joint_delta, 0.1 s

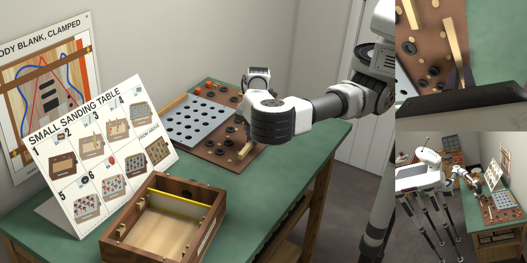R joints -75 97 101 139 93 77 22, 555 39 903, 0 -1 -100, -100 -8 0, 13. Torso joints 687. Base. Camera 19 1117 1758, 47 -68 -57, -82 -57 0

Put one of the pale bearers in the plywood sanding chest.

R438514479489472503485487
